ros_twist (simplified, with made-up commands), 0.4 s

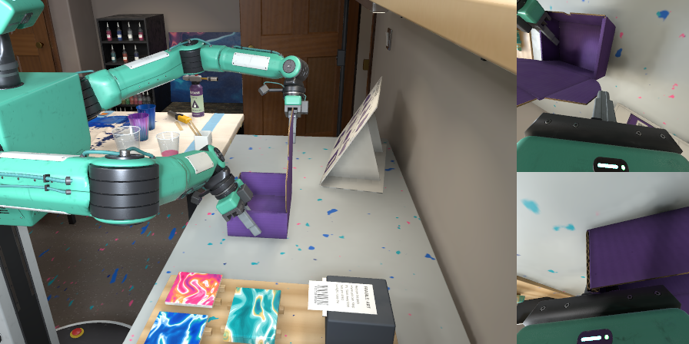R 614 29 25, 56 0 -83, 3 100 2, 10. L 685 320 158, 0 -42 -91, -2 91 -42, 0. Base. Camera 748 -880 598, -12 90 -41, 99 13 -2

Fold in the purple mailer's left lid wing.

right_twist: {linear: {x: 0.000, y: -0.001, z: 0.002}, angular: {x: -0.01, y: -0.01, z: 0.00}}
right_gripper: {position: 0.007}
left_twist: {linear: {x: -0.074, y: -0.034, z: -0.001}, angular: {x: 0.00, y: 0.00, z: 0.00}}
left_gripper: {position: 0.000}
cmd_vel: {linear: {x: 0.000, y: 0.000}, angular: {z: 0.002}}
